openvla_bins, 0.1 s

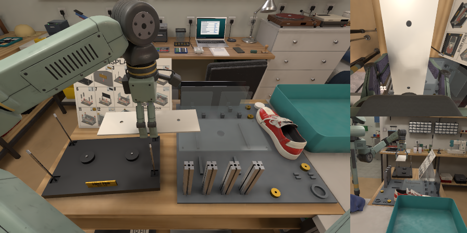R -71 11 464, 1 75 67, -5 -66 75, 89. Base. Head -29 41. Camera 537, 0 -75 -66

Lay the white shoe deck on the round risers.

110 129 131 128 128 126 169 128 128 128 128 128
